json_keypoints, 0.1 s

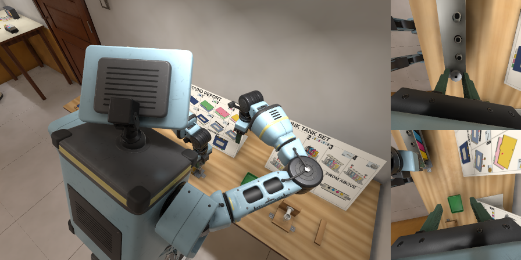R 491 -193 291, 0 0 -100, 100 1 0, 65. L 352 -64 109, -1 -1 -100, 96 -28 -1, 31. Base. Camera -100 -359 1037, 52 37 -77, 58 -82 -1
{"right": {"points": [490.9, -193.1, 411.3, 448.1, -193.8, 291.4, 533.1, -193.2, 291.2]}, "left": {"points": [353.2, -62.5, 229.1, 376.0, -71.4, 108.9, 327.4, -57.0, 109.4]}, "base": [0.0, 0.0, 0.000]}

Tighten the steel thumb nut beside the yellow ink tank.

{"left": {"points": [353.6, -62.8, 229.2, 376.9, -59.9, 108.8, 327.1, -69.2, 109.6]}, "base": [0.1, -0.1, 0.000]}
